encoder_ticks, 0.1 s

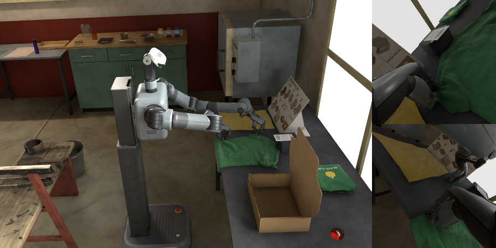R joints 83 18 -103 101 33 -62 103, 470 173 19, 1 2 -100, 93 36 1, 0, tips 16 36 125, 24 52 125, 6 53 126, -13 48 121. L joints 37 30 -26 73 42 -57 0, 717 224 17, 3 -1 -100, -92 38 -3, 1, tips 16 -32 124, 24 -50 125, 6 -50 125, -13 -48 121. Torso joints 633. Base. Camera 245 -1768 1210, -1 88 -48, 100 -2 -4
2987,2258,870,3195,2423,1343,3225,0,16,36,125,24,52,125,6,53,126,-13,48,121,2469,2395,1757,2874,2525,1399,2046,1,16,-32,124,24,-50,125,6,-50,125,-13,-48,121,633,0,0,2048

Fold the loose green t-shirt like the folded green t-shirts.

2984,2254,868,3188,2423,1346,3224,0,21,73,107,22,30,115,6,39,119,-13,48,121,2471,2392,1756,2864,2527,1405,2042,0,21,-69,107,22,-29,114,6,-39,119,-13,-47,121,632,0,0,2048
